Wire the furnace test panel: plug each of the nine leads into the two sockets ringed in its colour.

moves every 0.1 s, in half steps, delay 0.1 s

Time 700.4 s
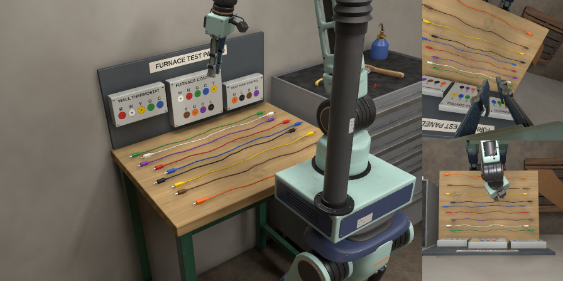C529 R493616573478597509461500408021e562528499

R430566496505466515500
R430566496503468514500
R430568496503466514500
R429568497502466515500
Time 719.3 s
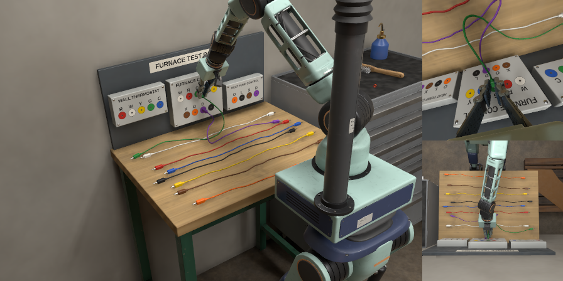C529 R484654627471582549414500449011e528550522

R488500521503500502500
R487500522
R489500519503500502500
R490500517
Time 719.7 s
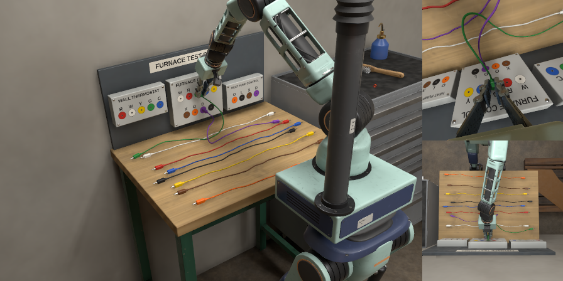C529 R483654628471582549414500449011e528551523

hold
hold
R496500507503500502500
R501500498502500501500
R502500497
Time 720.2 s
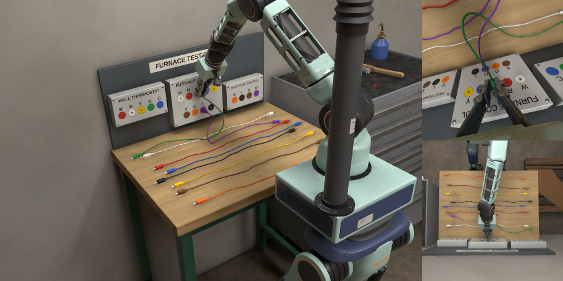C529 R483654628470582550414500449011e529550523

hold
hold
R502500497498500499510
hold
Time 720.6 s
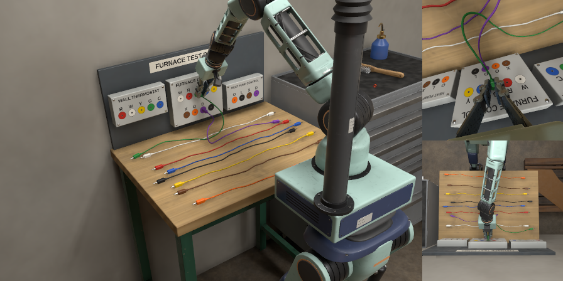C529 R483654628470582550414500449011e529550523

hold
hold
R506488494
R517468482
